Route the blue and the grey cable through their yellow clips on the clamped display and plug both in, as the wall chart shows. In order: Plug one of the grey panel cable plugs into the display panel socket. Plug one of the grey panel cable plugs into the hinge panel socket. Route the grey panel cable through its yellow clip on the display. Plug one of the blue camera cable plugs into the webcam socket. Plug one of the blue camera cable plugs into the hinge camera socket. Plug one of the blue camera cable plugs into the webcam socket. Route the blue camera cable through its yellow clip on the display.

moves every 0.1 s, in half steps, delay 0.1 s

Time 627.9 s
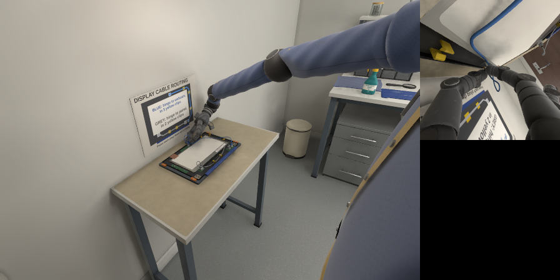C532 R468655497448546428549446431056t500483679i515500670m485622659e566554458

hold
hold
hold
R499496491
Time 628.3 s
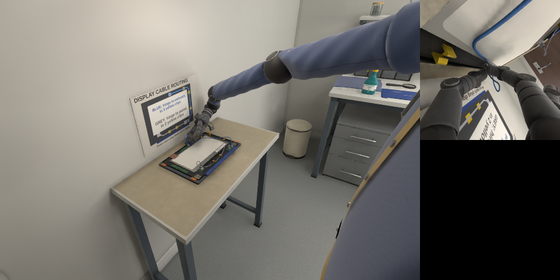C532 R468655498447545428549446431056t500483679i515500670m485622659e565556457

R497496490
R497496490
Rt500499496i500494495
Rt500495496i500490492
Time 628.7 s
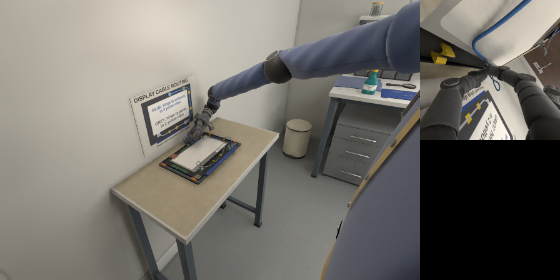C532 R468655497447545428549446431056t500483679i515500670m485622659e566555457

Rt500492496i500488491
Rt500498495i500487490
Rt500507495i500488492
R502496494t500516496i500491495
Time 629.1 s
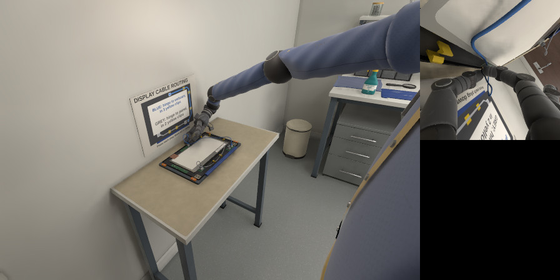C532 R467655497447545428549446431062t500474675i515494665m485622659e565555457

hold
Ri500504504
Ri500505504
Ri500504504
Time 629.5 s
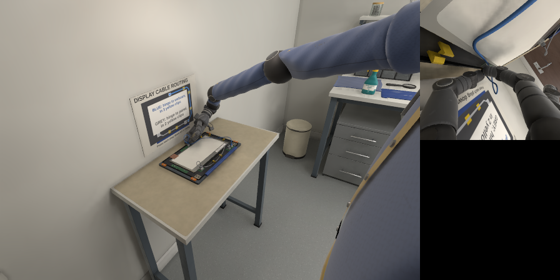C532 R467655497447545428549447431058t500479675i515497668m485622659e565555457

Ri500500501
Ri500494496
Ri500489492
hold
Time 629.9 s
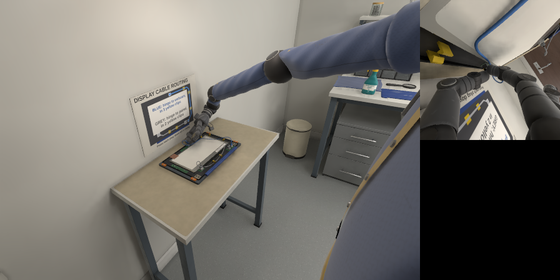C532 R468655497447545428549447431052t500488672i515502672m485622659e566555458

Ri500493495
Ri500490492
R503494497i500487490
R506492500i500483489
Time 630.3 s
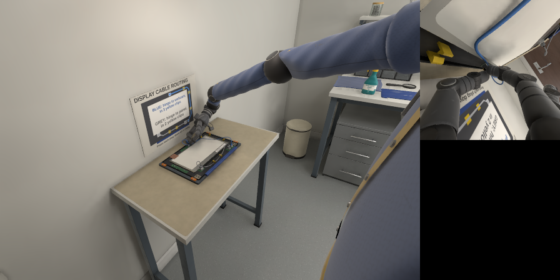C532 R467655497447545428549446431052t500487672i515501670m485622659e566555457

R510488506i500482488
R513486510
R518482514
R520480514
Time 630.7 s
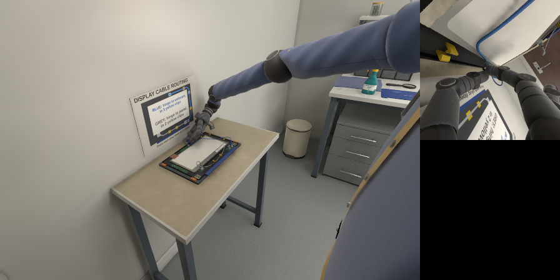C532 R469654499447545428549446431053t500486672i515500670m485622659e566555458

R515484510
R508490501
hold
hold
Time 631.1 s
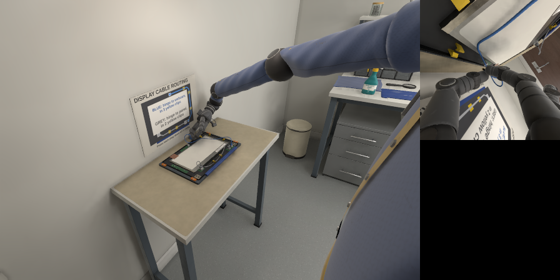C532 R472652502447545428549446431053t500486672i515500670m485622659e567554459

hold
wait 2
R503494493
hold
hold
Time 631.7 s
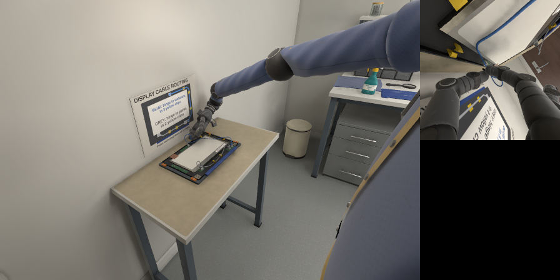C532 R472652502447545428549446431053t500486672i515500670m485622659e567553459

hold
R510492497
R516486502
R524480509
R526480510
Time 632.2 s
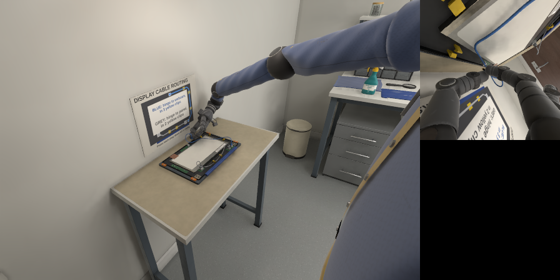C532 R473651502447545428549446431053t500486672i515500670m485622659e569552460

R528480511
R522482509
R514486503
hold
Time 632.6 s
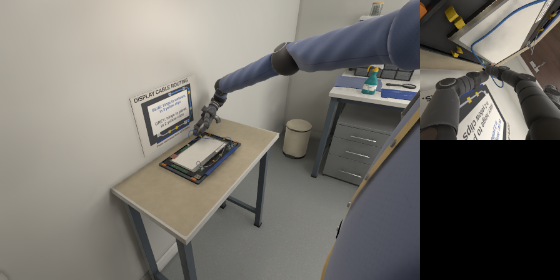C532 R478648505447545428549446431053t500486672i515500670m485622659e573549462

hold
hold
R520480510501504498500e498502499
R538464523501510496500
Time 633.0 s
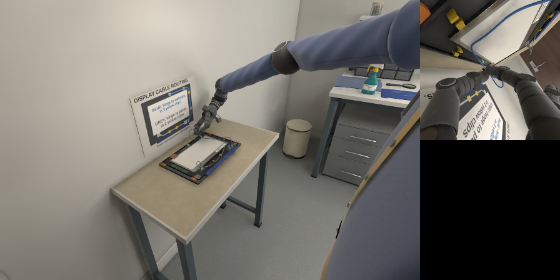C532 R479647506447545428549446431053t500486672i515500670m485622659e574549463

R549454534502512494500
R548456531501512496500
R544456530501512496500
R544458530501512496500
